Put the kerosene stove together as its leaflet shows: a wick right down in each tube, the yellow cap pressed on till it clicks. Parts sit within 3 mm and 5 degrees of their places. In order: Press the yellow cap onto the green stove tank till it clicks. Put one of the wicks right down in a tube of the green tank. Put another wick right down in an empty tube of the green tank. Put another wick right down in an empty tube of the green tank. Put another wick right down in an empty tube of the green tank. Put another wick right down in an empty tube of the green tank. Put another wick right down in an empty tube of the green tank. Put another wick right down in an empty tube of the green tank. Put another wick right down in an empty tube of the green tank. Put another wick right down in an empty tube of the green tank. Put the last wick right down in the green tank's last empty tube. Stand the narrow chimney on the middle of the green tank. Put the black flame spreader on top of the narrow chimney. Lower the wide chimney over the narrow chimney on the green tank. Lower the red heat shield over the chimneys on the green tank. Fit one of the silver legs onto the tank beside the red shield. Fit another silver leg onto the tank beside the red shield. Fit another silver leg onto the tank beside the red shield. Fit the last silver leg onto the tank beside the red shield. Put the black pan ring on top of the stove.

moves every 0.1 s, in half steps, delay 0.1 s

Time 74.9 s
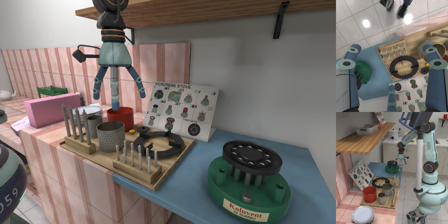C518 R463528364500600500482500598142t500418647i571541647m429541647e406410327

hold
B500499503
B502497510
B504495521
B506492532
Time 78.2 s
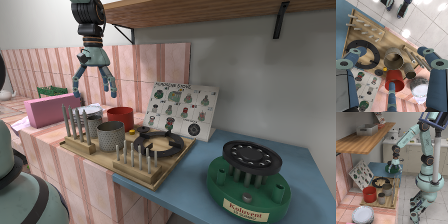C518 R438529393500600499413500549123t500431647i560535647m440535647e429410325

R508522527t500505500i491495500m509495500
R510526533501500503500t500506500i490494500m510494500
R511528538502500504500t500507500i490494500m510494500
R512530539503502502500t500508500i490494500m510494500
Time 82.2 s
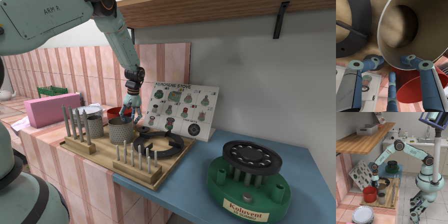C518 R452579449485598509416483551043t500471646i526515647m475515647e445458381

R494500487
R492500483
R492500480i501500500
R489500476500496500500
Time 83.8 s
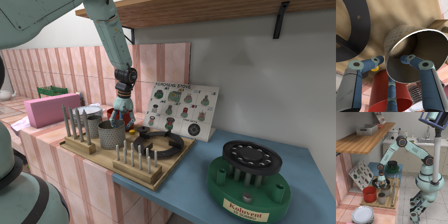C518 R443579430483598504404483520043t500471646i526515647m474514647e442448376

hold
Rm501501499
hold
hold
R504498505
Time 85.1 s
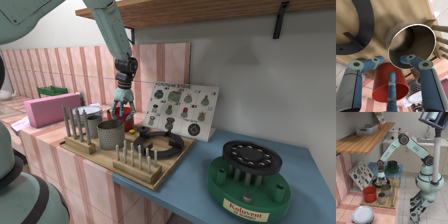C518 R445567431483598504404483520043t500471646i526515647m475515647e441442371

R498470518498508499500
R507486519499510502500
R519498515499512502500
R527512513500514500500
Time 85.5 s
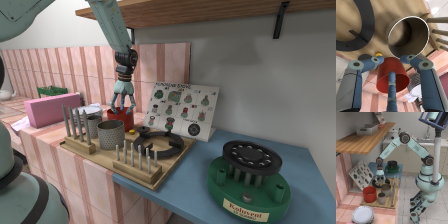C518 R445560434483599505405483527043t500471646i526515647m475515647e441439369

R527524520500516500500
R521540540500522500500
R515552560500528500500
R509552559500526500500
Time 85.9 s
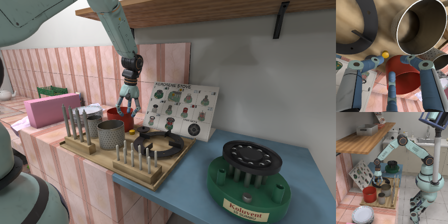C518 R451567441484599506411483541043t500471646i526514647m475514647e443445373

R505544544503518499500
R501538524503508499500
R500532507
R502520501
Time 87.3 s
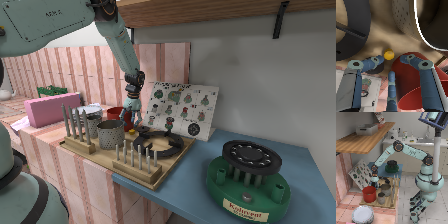C518 R452585449485598509416482552043t500471646i526514647m475514647e445461382

R503552499
R500534500
R500516500
hold
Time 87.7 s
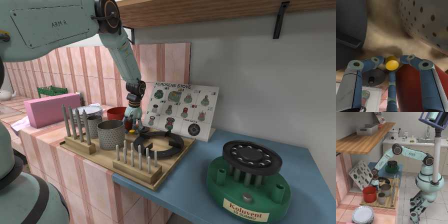C518 R452595449485598509416482551043t500471646i526514647m475514647e446469386

R500500500
hold
Rt500504501i495498500m505497500
hold
Rt500505500i495497500m505497500
Rt500506500i495497500m505497500
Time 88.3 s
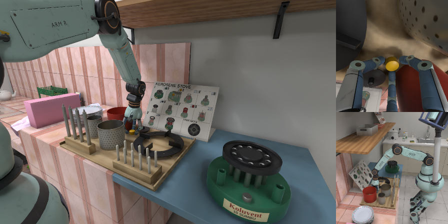C518 R452595449485598510416483551036t500474647i523513647m478513647e446469386

Rt500506500i495497500m505497500
Rt500506500i495497500m505497500
Rt500505498i493496497m507496497
Rt500513493i483490490m517491490
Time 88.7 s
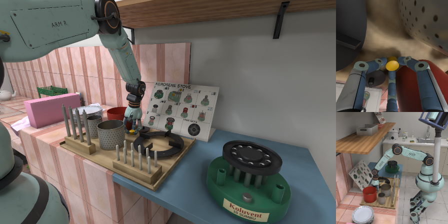C518 R452595449485598510416482551028t500478648i520511648m481511648e446469386

Rt500520489i474485483m525485483
Rt500521488i473485482m527485482
Rm526486483
hold
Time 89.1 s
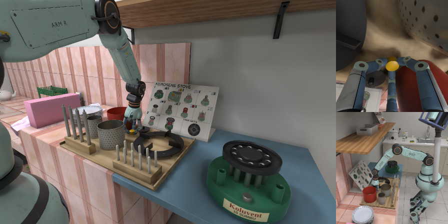C518 R452595449485598510416482551024t500480646i518510646m483509646e446469386

Rt500520490
hold
hold
R500486500
R501468498500502500500
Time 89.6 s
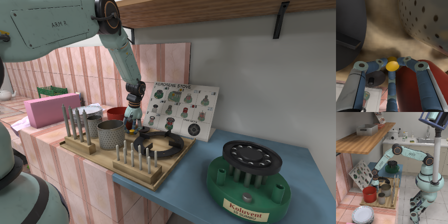C518 R452595449485598510416482551024t500480646i518511646m483510646e446469386

R506450492498506499500
R512436482498510499500
R525440469498514499500
R538452453497516501500
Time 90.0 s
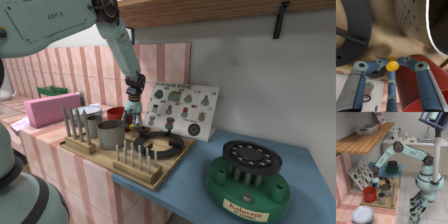C518 R453585447486599510418483555024t500480646i518511646m483510646e446460382

R548470438497518501500
R557482428498520499500
R565486420497524498500
R566488419497526498500
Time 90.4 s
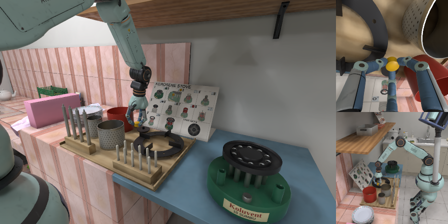C518 R464577434488599511427484566024t500480646i518511646m483510646e451449374

R567486417498526499500
R566484419498526499500
R564484418496528499500t500519490m527487482
R564484418496530499500
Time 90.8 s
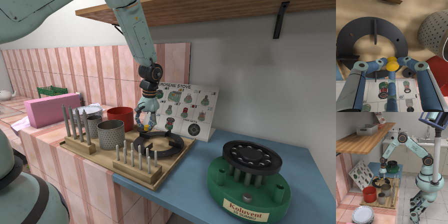C518 R479574416491599512441485580024t500480646i518511646m483510646e457441364

R563480419498530499500
R564478418499532497500
R562476416498532499500
R562474416498532499500
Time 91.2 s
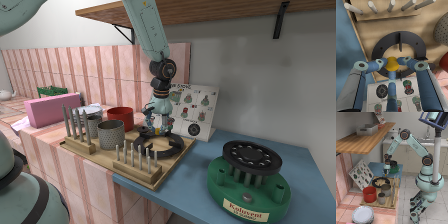C518 R493569398495599513462486591024t500480646i518510646m483510646e463435353

R561472418498530499500
R560472420498530499500
R561476418498530499500
R562480416500530500500
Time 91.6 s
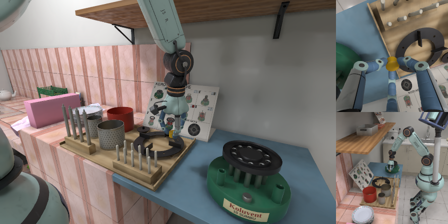C518 R507563380498599514485486598024t500480646i518510646m483510646e466430342

R562482416501530498500
R563482415501530498500
R561486415500528500500
R561490415500526500500
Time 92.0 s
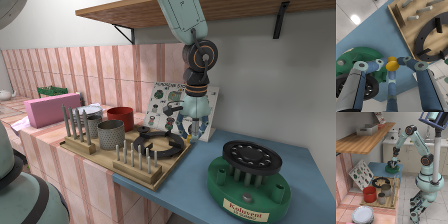C518 R521559361502599515508485599024t500480646i518510646m483510646e470427332

R562492414501526498500
R562492414501524498500
R562494414500522500500
R559498417500522500500
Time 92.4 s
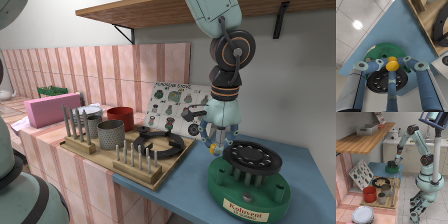C518 R535557342505599516527483595024t500480646i518510646m483510646e476428323

R552502429501518498500
R542508444501514498500
R525518466500508500500
R510526485498504499500
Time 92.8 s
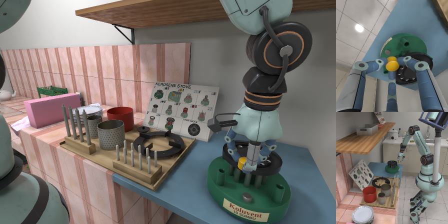C518 R546557327507598516539482590024t500480646i518510646m483510646e482431316

R504520498498502499500
R499512502
R499504502
hold
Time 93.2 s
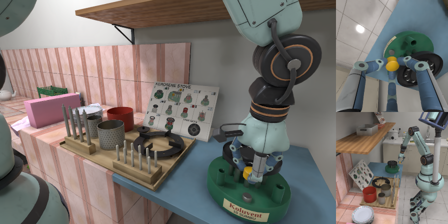C518 R548561325507599516541483589024t500480646i518510646m483510646e486434315

hold
R504514501
R509530504
R511548512
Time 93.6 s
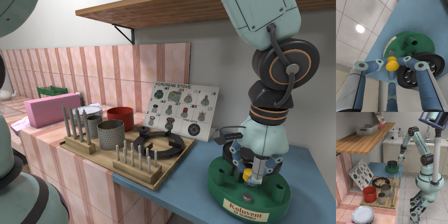C518 R548564325507599516541483589024t500480646i518510646m483510646e486434316

R512562518
R508558513
R503544507
R501528503
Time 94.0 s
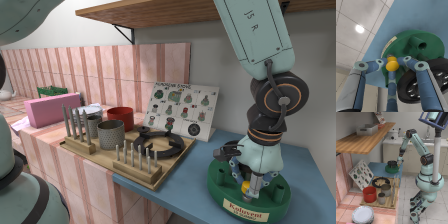C518 R550576328507599515541483590024t500480646i518510646m483510646e493442318

R500520500
R500518500
R500518500
R498518499t500519491i472486482m526487484
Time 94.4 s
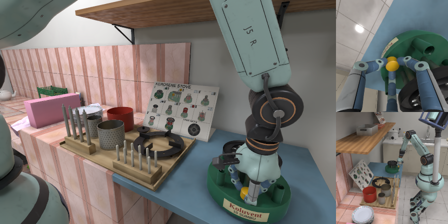C518 R550580328507599515541483590024t500480646i518510646m483510646e496446318

R498516499
R497514501
R499518502
hold
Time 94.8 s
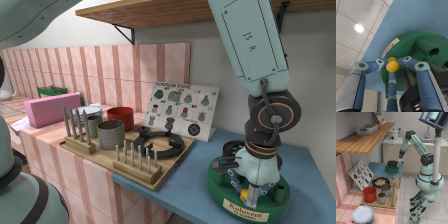C518 R550582328508598515541483590024t500481646i518511646m483511646e497447318

Rt500519490i474484483m525484483
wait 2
R497506501t500510496i486492494m514492494
R497498501t500500501i499500500m500500501
R499498502t500498500i502501500m499501500
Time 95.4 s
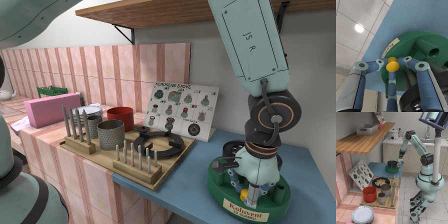C518 R550582328508599515541483590025t500481646i518512646m482511646e497447318

R499496502t500496500i503502500m497502500
R497484498t500497499m498501499
R496470492
R492448487500502500500i501500500m499501500
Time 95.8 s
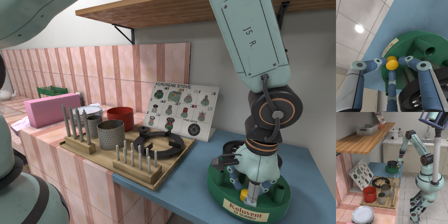C518 R550579328507599515541483590032t500477646i521513647m479513646e496446318

R486430486499504502500t500499501
R472430496498506503500t500498501i501500500m498501500
R460436510498508503500
R445452529497510505500m499500500
